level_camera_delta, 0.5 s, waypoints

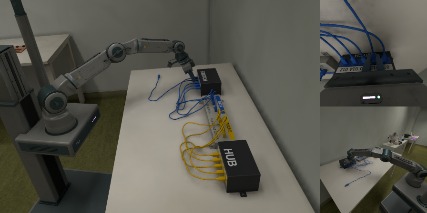R 137 762 1472, 39 92 -1, -1 1 100, 13. Base. Camera 816, -4 54 84, 100 8 0

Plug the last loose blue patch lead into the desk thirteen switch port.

R513500498501500497487 B500500500
